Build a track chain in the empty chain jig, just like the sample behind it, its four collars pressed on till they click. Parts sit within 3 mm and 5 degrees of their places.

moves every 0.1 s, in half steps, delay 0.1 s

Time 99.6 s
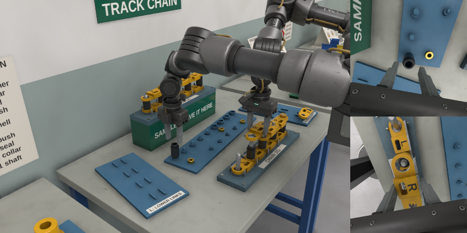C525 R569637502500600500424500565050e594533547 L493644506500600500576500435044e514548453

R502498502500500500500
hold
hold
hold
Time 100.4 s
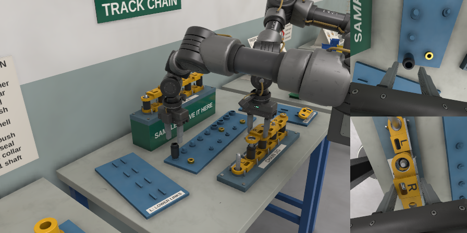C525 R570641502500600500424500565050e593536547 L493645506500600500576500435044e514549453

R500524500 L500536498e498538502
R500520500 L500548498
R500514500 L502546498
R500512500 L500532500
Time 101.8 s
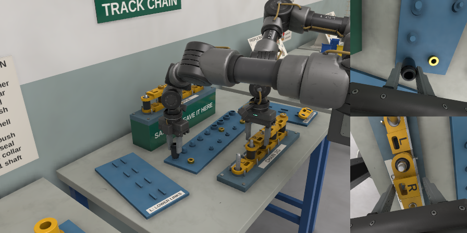C525 R570647502501600499424502565062e592541547 L493655506500600500576500436031e514558454

R500454510 L500486500
R501450524 L502470498
R502450560 L506456496
R503454596502500502476 L518448491
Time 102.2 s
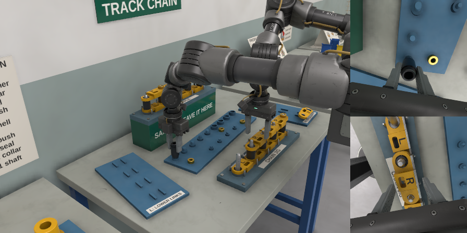C525 R569638505501600499424502565062e596533551 L493652506500600500577500436031e513555453

R504466626e570464574 L545446477
R504480638e572476572 L573446464
R504496642e570492570 L596450451
R504510640e564504564 L606452443
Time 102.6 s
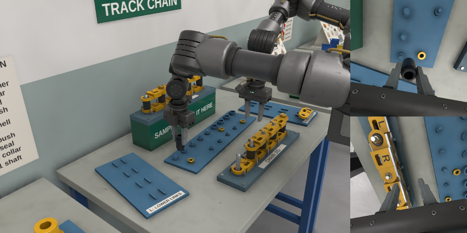C525 R570633529500600500424500565038e610529565 L503643501500600500576500436031e509546444

R504524640 L612456439
R504540636e548542554 L614460440e489466466
R504558630e540564549 L614464440e497468480
R502572624502500502500e533580545 L616464440e502468488
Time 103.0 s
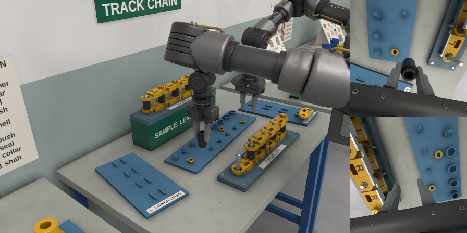C525 R571638555501600499424501565038e619536576 L524635490499600500576501436031e506539436

R503582608e523584533 L610470441e506476500
R503584592e511578520 L600474445e510480508
R502570564e502560510 L575484458e510486512
R499548540e502544506 L549492472
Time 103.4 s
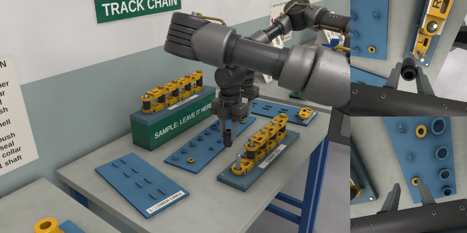C525 R572653575500600500424500565038e622550580 L543629479500600500576500436031e507535437

R498526516e500526502 L524496487
Re502514502
L504500498
hold
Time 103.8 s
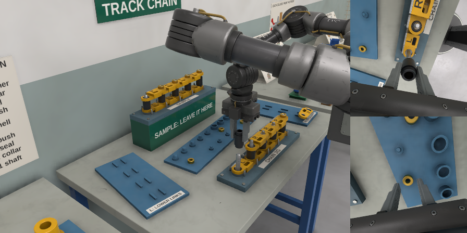C525 R571658579500600500424500564038e623554581 L548629477500600500576500436031e508535438

hold
hold
L500510500
R500500500 L498522500
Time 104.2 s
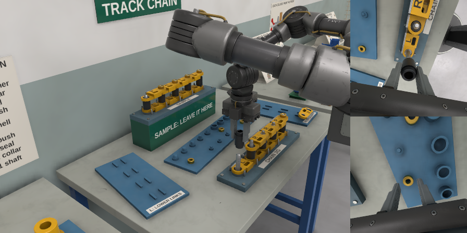C525 R571658579500600500424500565038e623553581 L548629476500600500576500436031e508535438

L498532500
R500502500 L498530500502500500500
R500510498 L500526500
R500520498 L502522500
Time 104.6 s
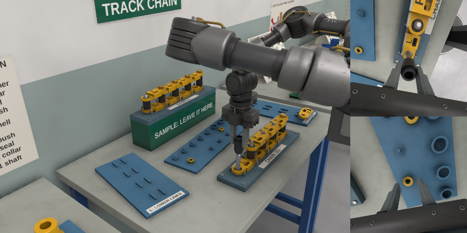C525 R571659579500600500424500565038e623554581 L548635477500600500576500436031e507540439

R500526498 L502526500
R500526500 L500534500
R502520500 L500548500500500500500
R502512500500500500462 L500552500
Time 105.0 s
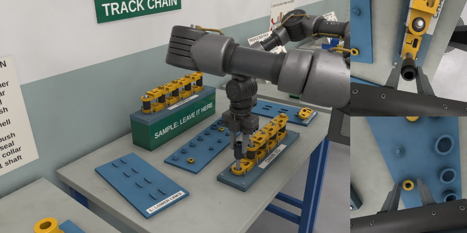C525 R571663579500600500424500564038e622557580 L548642476500600500576500435031e507546440

L500550500
L502540500
L502532500
R500500500 L500526500
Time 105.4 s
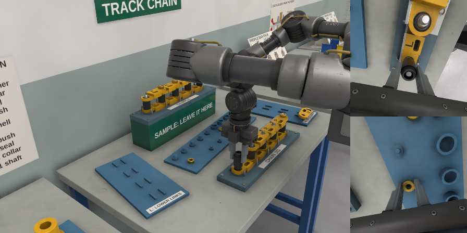C525 R571664579500600500424500564025e622558580 L548650476500600500576500436031e507554441

L500516500
R500498500 L502508500500500500513
R500486500 L502502500
R502470496
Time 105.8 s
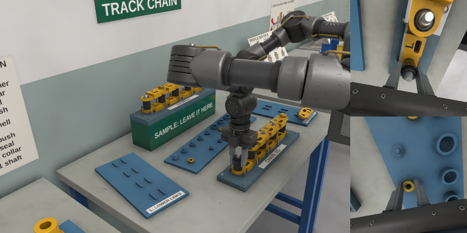C525 R571663579500600500424500564025e622557580 L548653476500600500576500435040e507556442

R509450480
R517438461 L500498498
R526426431 L500484498
R537422409 L498466498e500462498
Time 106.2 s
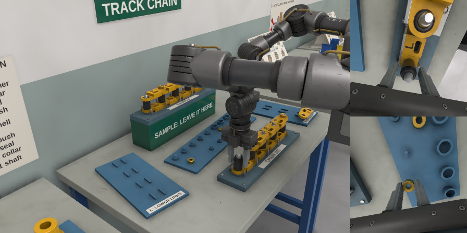C525 R574653572499600500424499565025e625549582 L548652476500600500576500436044e507555442

R541424393 L496440502e500442494
R546430387 L490426506
R548440383 L463434523
R548446381 L431454540500500500494
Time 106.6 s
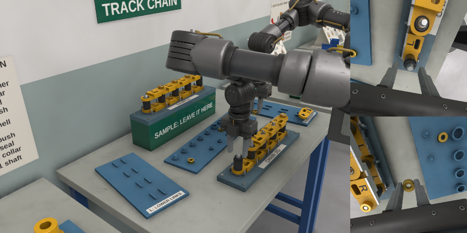C525 R581640554499600501424499564025e627542582 L546642477500600500576500435044e507547440

R546460385e467466469 L400488557
R541472391e459472465 L386514564
R533488417e461484467 L384540566
R522496443 L390556567
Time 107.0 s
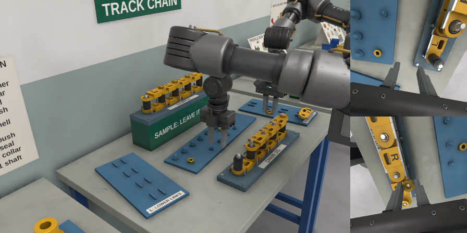C525 R589633533499600501424499564025e622535577 L528640488501600500576500436038e506544437

R513502472 L404574557500500502500
L420580548e517552543
L447572530
R500500498 L469552517
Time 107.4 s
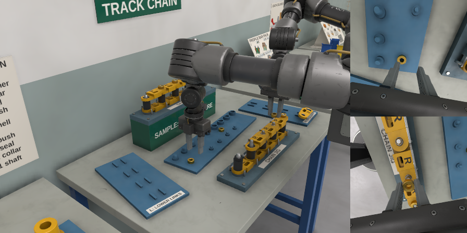C525 R591633528500600500424500564025e618534574 L510654499501600500576499436038e509554446

L490530506
hold
L500502500
hold
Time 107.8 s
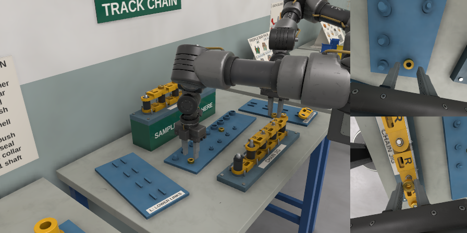C525 R591633528500600500424500564025e618534574 L508658500500600500576500435038e509557447

hold
R500512500 L500512500
R500524500 L500522500
R502532500 L500530500
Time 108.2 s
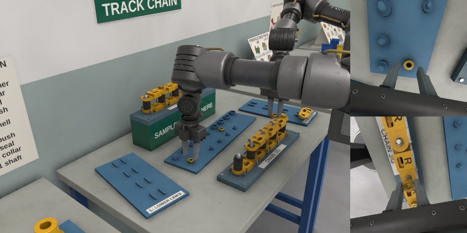C525 R592635528500600500424500564025e617536574 L508660500500600500576500436038e510559447

R500532502 L500528500
R500528502498500500500 L500522500
R500522500 L500512500500500500462
R502514500
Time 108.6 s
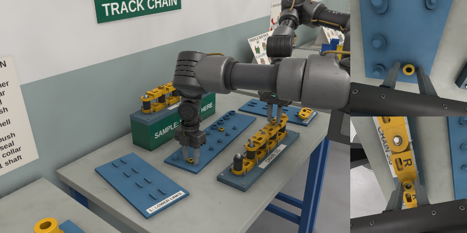C525 R591641528500600499424500564025e616541575 L508664500500600500576500436038e510562448

R500508500500500500510
R500504500500500500508
hold
hold
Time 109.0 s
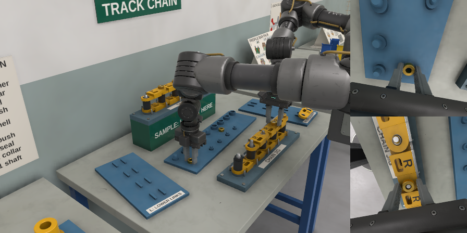C525 R591642528500600499424500564033e616542575 L508664500500600500576500436025e510562448

R500498500
R500488500
R500476500
R500476500
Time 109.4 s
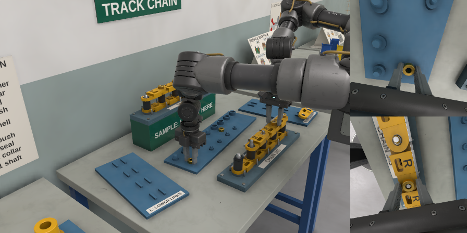C525 R591641528500600499424500564033e616542575 L508664500500600500576500436025e510562448

R500482500500500500481
R502490500
R500492500
R500498500
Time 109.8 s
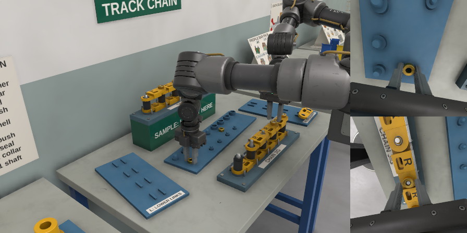C525 R592637528500600499424500564014e617539575 L508664500500600500576500436025e510562448

R500506500
R500514500
R500518498
R500520498
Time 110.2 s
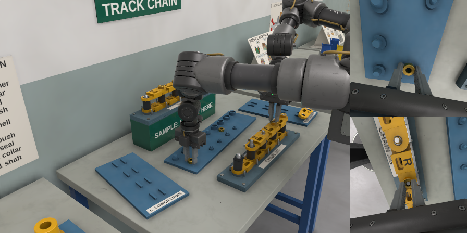C525 R591639528500600499424500564014e617540575 L508664500500600500576500436025e510562448

R502518500
R502524500
R500526500
hold
